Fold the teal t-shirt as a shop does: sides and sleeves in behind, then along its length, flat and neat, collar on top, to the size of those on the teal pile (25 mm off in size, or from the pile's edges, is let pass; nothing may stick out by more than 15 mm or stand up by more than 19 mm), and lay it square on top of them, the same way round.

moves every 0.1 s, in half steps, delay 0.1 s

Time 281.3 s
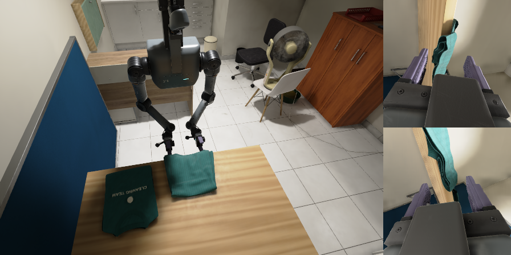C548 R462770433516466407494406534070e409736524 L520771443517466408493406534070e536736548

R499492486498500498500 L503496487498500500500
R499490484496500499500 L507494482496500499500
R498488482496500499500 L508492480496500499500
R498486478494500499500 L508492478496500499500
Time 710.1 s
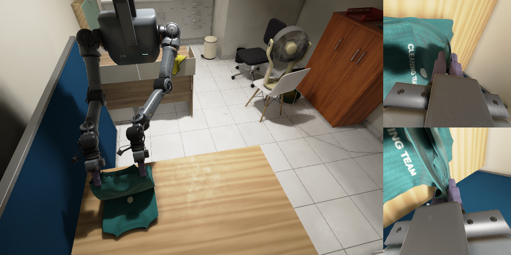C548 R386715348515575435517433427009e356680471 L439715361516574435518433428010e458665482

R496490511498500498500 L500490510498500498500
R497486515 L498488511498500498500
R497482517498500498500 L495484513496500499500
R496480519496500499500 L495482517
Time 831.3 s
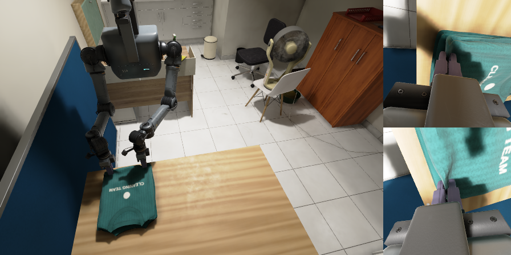C548 R381750383505597476521476405008e357712480 L429750394505597476521476405007e463705489

R499506506 L500506508
R497502507500500500507 L500508510500498500518
R497502507 L499504506
R498504509500500500518 L497502507500500500507
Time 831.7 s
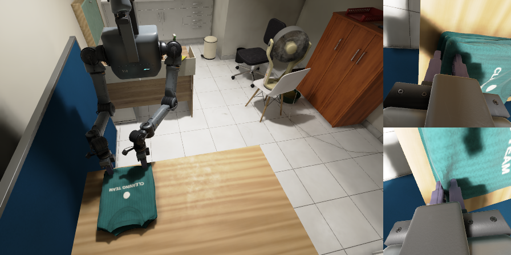C548 R381751384506597476521475405017e357712481 L428751396505597476521476405025e463706490

R498504509 L498502509
R500502508500500500507 L500504508502500500506
R499502506 L499504506
R499502506500500500504 L497504507500500500504
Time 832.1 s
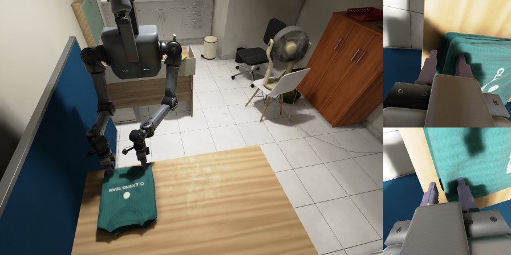C548 R380751386506597476521475405038e357713483 L428751397505597477521476405038e464707491

R499502504
R499502504 L499502506
hold
hold
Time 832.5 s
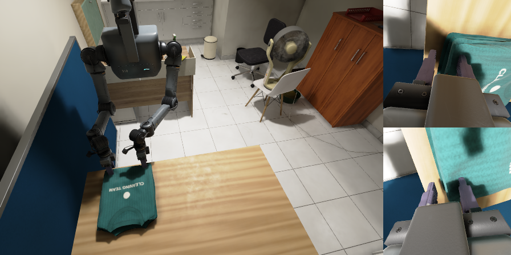C548 R380752387506597476521475405042e357714484 L428752398505597476521476405042e464707492

R500498502 L500496500
R500492502 L500492500
R500484502 L500484500
R500478502 L500478500498500498500
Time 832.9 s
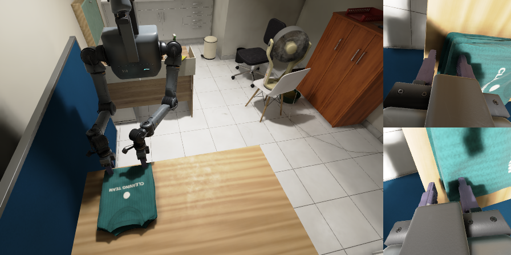C548 R380750387505597476521475405042e357714484 L428750398505597477521476405042e464707492

R500476500498500500500 L500476500
R500474500498500500496 L500474502498500500497
R498474500498500498500 L498474502498500500500
R500474500496500499495 L500474500496500499495
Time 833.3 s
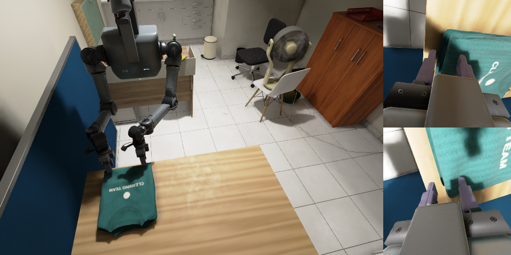C548 R380745387506597475521474406042e360713484 L428745399505597475521474406042e464707492

R500476502496500499496 L500474500496500499500
R500474502496500499495 L500474500496500499500
R500474500496500499497 L500476500496500499495
R500478500 L500478500
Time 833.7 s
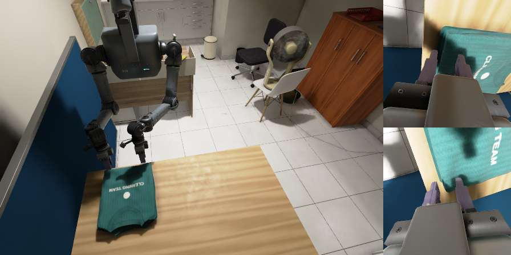C548 R380739388507596471521471407031e362713485 L428739399506596471521471407032e465707492

R500484500498500500500 L500482500498500500500
R500488500498500500500 L500488500
R500494500 L500496502500500498500
hold
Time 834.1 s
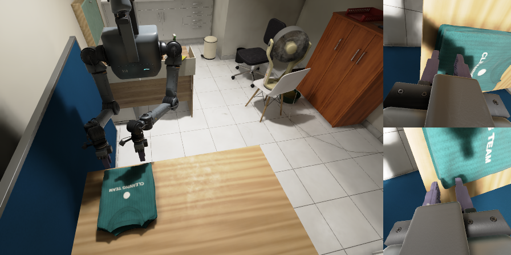C548 R380736388507595470521469407031e363713485 L428736399506595470521470407032e465707492

hold
R501500496500500500497 L505500497500500500497
R502498491498500500495 L511498492498500500495
R503496483 L520496486
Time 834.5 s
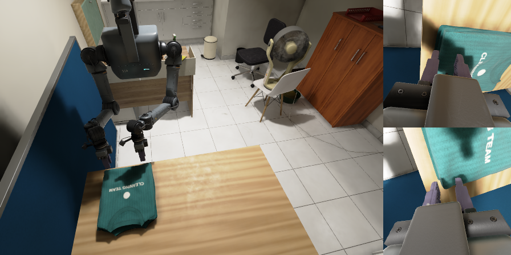C548 R380736387507595470521469407031e363713485 L428736398507595470520469407032e465707492

R503494475498500498495 L529494482
R504492469 L538494476498498500495
R505494464498498498495 L543494473496498499500
R506494460496498499500 L545494470496500499495
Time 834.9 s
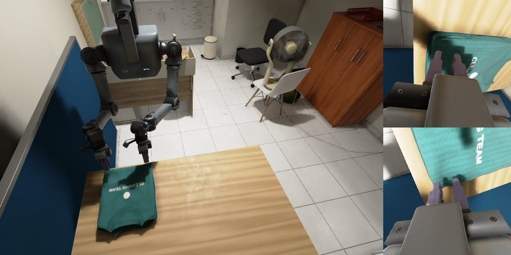C548 R381734381507595468521468408017e362711481 L435734394507595468521468408022e467707491

R506494460496498499496 L547494468498500498500
R507496462 L547496468498498498496
R508498460496500499500 L547498468496498499500
R508498460 L547498470
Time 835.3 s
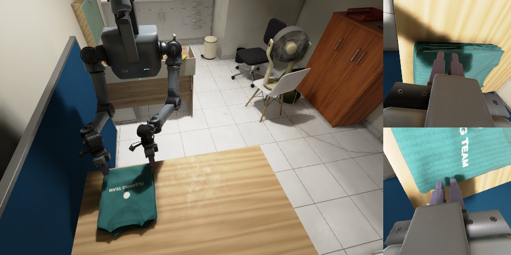C548 R382733372508594466522465409013e360708473 L446733387508594466522465409013e470705488

R507500462498498500497 L545502470498500498497
R507502462496498499500 L545502468496500499500
R508504462 L544502466
R507506462498500498500 L547506470498498500500e521484481
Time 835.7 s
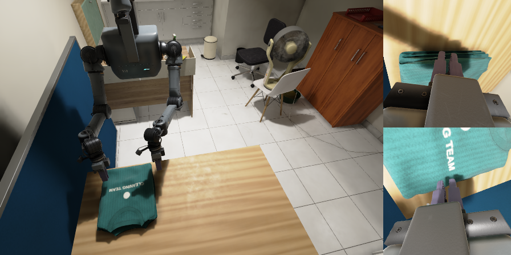C548 R384734363509593464522463410010e357704467 L456733380509593464521463410010e473703485

R506506460 L545506468496498499500
R508506462496498499500 L547508468
R509508463496498499503 L541508469498500500503
R506510468 L536510474498498500500
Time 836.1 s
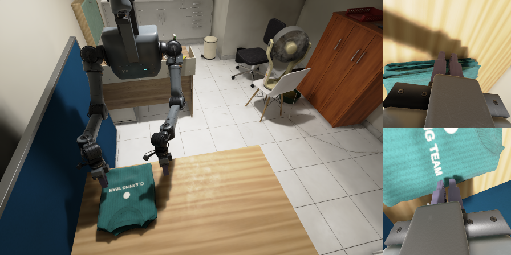C548 R386735355510592462523461411010e355698460 L466735372510592462522461411010e477699481

R505508474498500500500 L530508478496498499500
R505504483 L522506485
R502504491498500498496 L513504491500500500496
R499502496 L505502495500500500500
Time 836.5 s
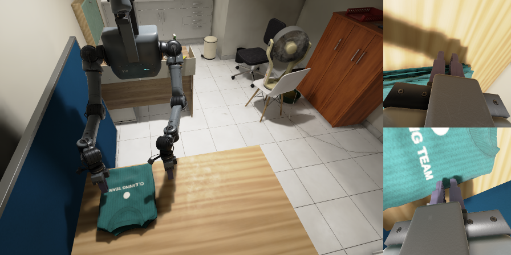C548 R387737350510591461523460411013e355694456 L472737368510591461523460411013e479696478

hold
R500500500500500500497
hold
hold
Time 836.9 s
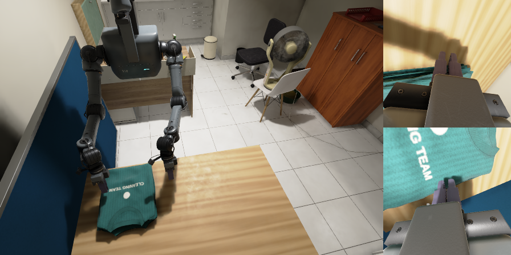C548 R387737349510591460522459411007e355694455 L472737368510591461523459412008e480696478

hold
B503497500
L500500500500500500503 B511487500
L497500496500500500503 B522476500
L492498491500500500503 B529469500
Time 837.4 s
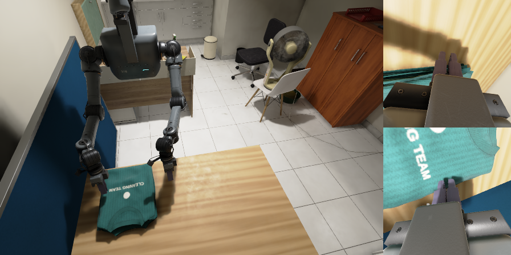C548 R385738347511591461522459411007e353694453 L470737365510591461523460411008e478696476

L494496491500500500503 B529468500
L500498500500500500497 B522475501
B512487501
hold
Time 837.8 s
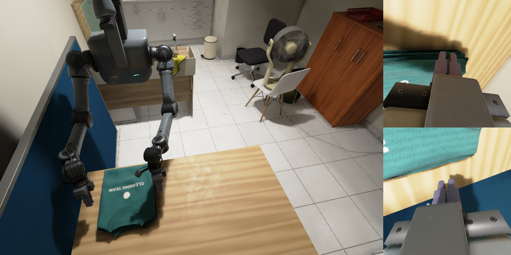C548 R373736331510591460523459412007e342694439 L458737350510591461523459412007e467696462

hold
hold
L498500498
hold
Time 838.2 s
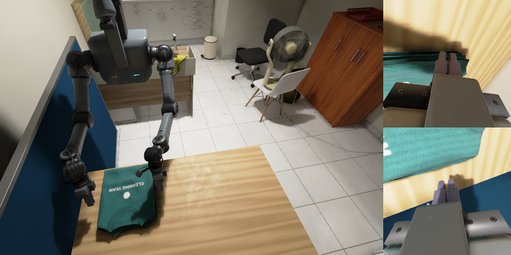C548 R374737333511591461523459412007e342694439 L459737351510591461523460411007e467696461

hold
hold
hold
hold
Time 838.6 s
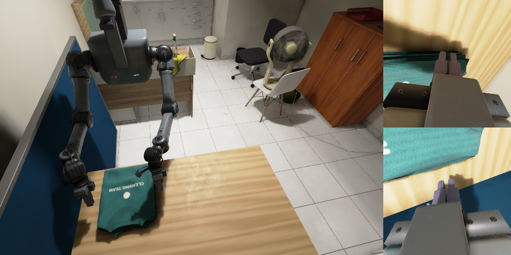C548 R374737333510591461522459412007e342694439 L459737351510591461523459411007e467696461

hold
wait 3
R500498500e502510500 L500498500e500510498
Re504516499 Le498516498
Re504518497 Le498518498
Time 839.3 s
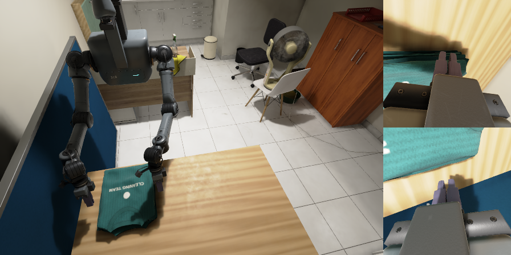C548 R374737332510591460522459412007e342695438 L459737351510591461523459411007e467696461

Re505520497 Le497520496
Re505524497 Le497524496
Re507526496 Le497526495
Re509528496 Le497528495
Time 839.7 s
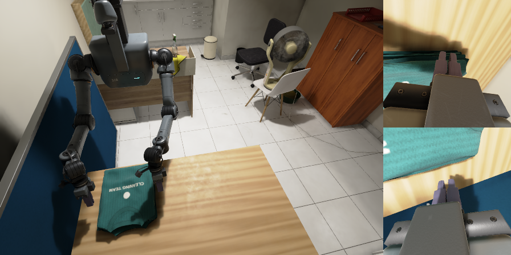C548 R373737332510591461523459412007e343699438 L459737351510591461523459412007e466701460

Re509530494 Le496530493
Re509530494 Le496530493
Re511530494 Le494530491
Re511530494 Le494530491
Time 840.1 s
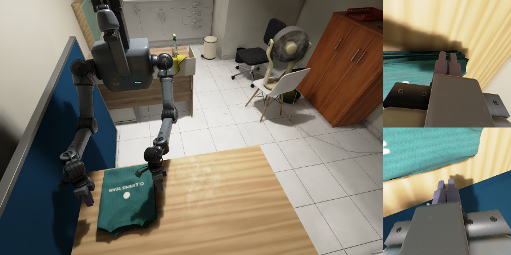C548 R374737332511591460522459412007e345706437 L459737351510591461523459412007e465708459

R500498500e511530494 Le494530491
Re511528492 Le494530491
Re511528492 Le494530489
Re513530491 Le494530489
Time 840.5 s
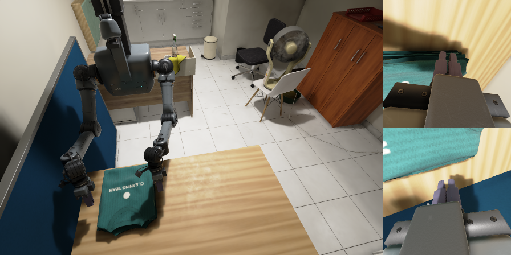C548 R374737332511591460522459412007e347713435 L459737351510591461523459411007e464715457

Re513528491 Le494530489
Re511528492 Le494528489
Re511526492 Le494526489
R500500500e511524492 Le496524489
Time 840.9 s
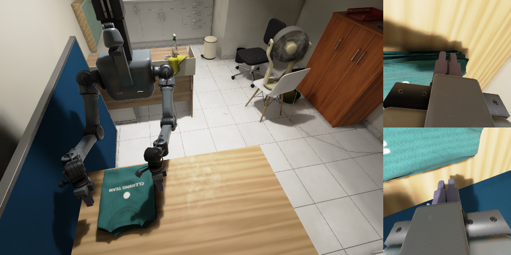C548 R374737332511591461523459412007e350719434 L459737351510591461523459411007e462721455

Re511524492 Le496524489
R500502500e509522492 Le496522489
Re507518493 L500502500e496518491
Re505514493 Le496514493
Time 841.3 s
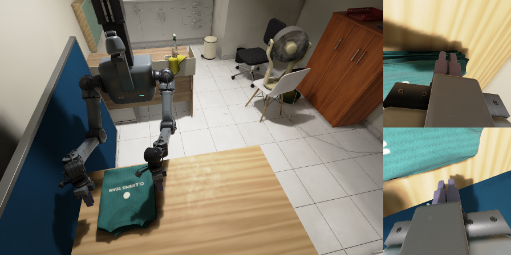C548 R374737332511591461523459412007e352724432 L459737351510591461523460411007e461727452

Re505512495 Le497512495
hold
Re502506498 Le500506498
R500502500 L500502500
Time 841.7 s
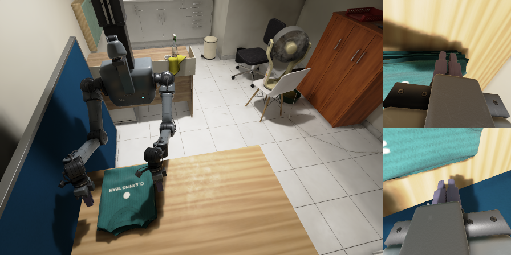C548 R373737332511591461523459412007e353727431 L459737351510591461523460411007e461729451

hold
hold
hold
R501502494 L501502496
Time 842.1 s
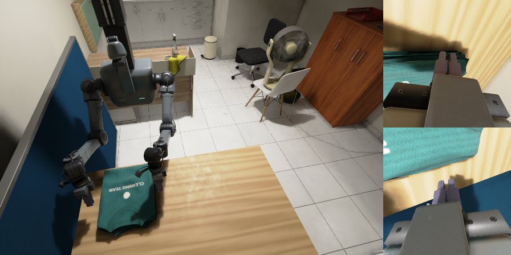C548 R374737332511591461523459412007e353727431 L459737351510591461523459411007e461730451

R500502490 L502502489
R498504482502500502500 L504504479502500500500
R499506474502502502500 L505506473502502502500
R499506465502502502500 L505510466502502502500
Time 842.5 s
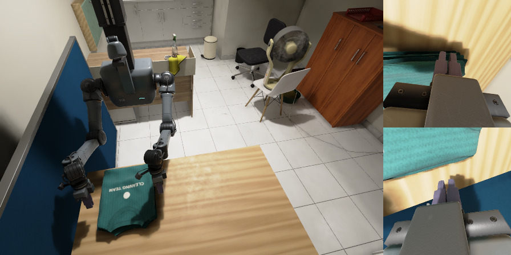C548 R374738330510592462523460411007e352725429 L459738348510592462523460411007e461728449

R499510465 L505514464502500502500
R499514467504500499500 L505516466502500502500
R500516471504502501500 L506518470504502501500
R503516475502502502500 L505520474
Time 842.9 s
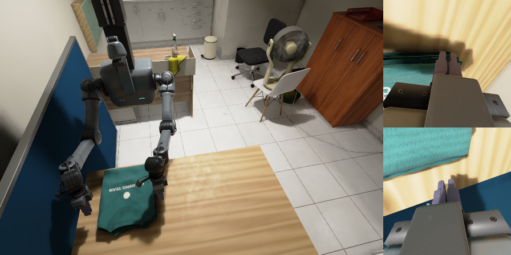C548 R373740322509593464522463410007e349717424 L461741340509593464522463410007e462720445

R502520479 L503520477
R501522484502500500500 L503524483502500500500
R501526485 L503526485
R503526485 L503530485
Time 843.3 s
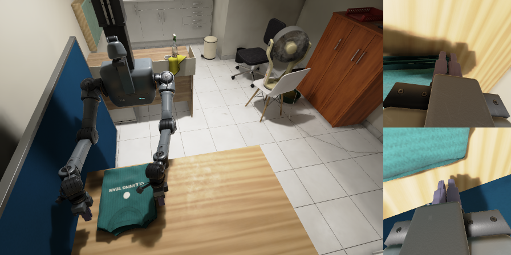C548 R374745318508594466522465409007e348711421 L461746335509594466522465409007e462714442

R503532487 L503534485
R504534489500500502500 L502538489500500502500
R502536491 L500538492
R500532492502500500500 L501536494
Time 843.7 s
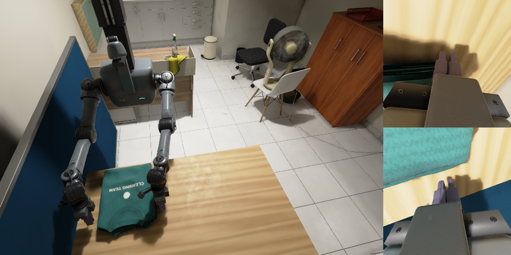C548 R374752315507594466522465409007e348707420 L462754333508594466522465409007e462711441

R501530496 L501532496502500500500
R502522498 L500522498
R502514500 L500512500
L500508500
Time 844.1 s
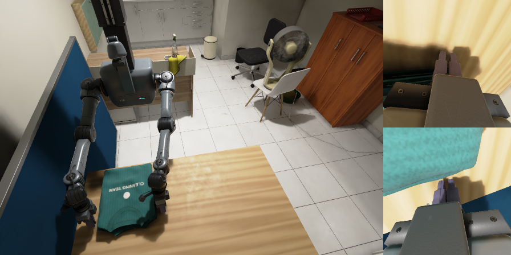C548 R374758314508594467522466409007e348703419 L462760332508594467522466409007e462708440

R500502500
hold
hold
hold
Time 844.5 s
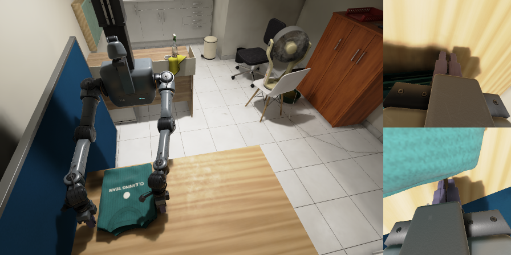C548 R374758314508594467522466409007e349703419 L462760332508594467522466409007e461708440

R502500502 L498502500
R506500501 L494502499
R509500502 L491500498
R509500502 L491500498
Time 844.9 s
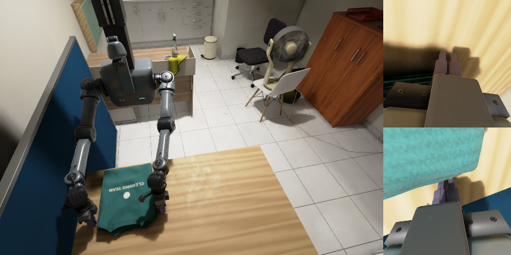C548 R375758314508594467522466409007e349703419 L461760332508594467522466409007e461708440

R509502502 L489502498
R509500502 L489502498
R509498502 L491500498
R509500502 L493500497
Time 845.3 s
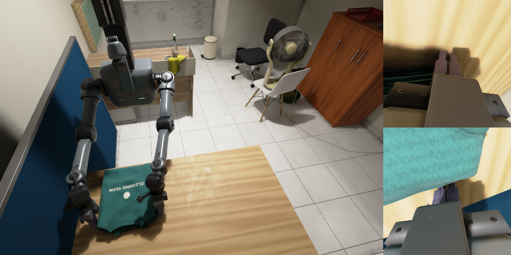C548 R377758314508594467522466409007e350704419 L459761331508594467522466409007e460706440

R509500502 L493500497
R509500502
R509500502 L496500499
R509500502
